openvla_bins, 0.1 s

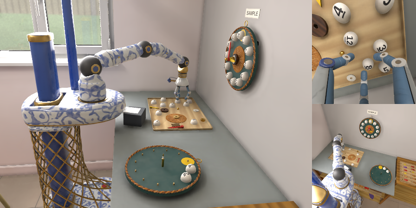R 175 -48 1686, -3 92 39, 71 -25 66, 53, tips 0 -35 146, 30 17 146, -30 18 147. Base. Camera 660, 3 -92 -38

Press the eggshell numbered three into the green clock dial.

128 128 128 128 128 128 96 128 128 128 128 128 128 128 128 128 128 130 128
